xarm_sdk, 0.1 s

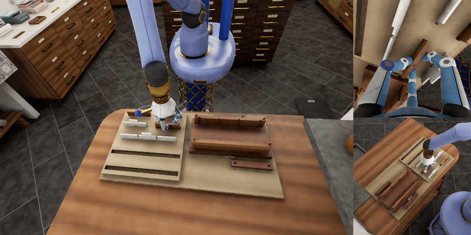R 480 -82 53, 0 0 -100, -100 0 0, 28, tips 0 -8 146, 24 15 147, -25 15 146. Base. Camera 884 56 610, -62 -14 -77, -13 99 -8
arm.set_servo_cartesian([480.4, -81.6, 52.9, -179.9, 0.0, -90.2])
arm.set_gripper_position(165)
arm.move_thumb(0.0, -7.8, 145.5)
arm.move_index(24.4, 15.1, 146.8)
arm.move_middle(-24.9, 14.8, 146.5)
base.move(0.0, 0.0, 0.0)

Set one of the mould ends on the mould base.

arm.set_servo_cartesian([480.4, -81.6, 55.7, -179.9, 0.0, -90.2])
arm.set_gripper_position(75)
arm.move_thumb(0.0, -2.8, 144.5)
arm.move_index(24.4, 11.1, 145.8)
arm.move_middle(-24.9, 9.8, 145.5)
base.move(0.1, 0.0, 0.0)
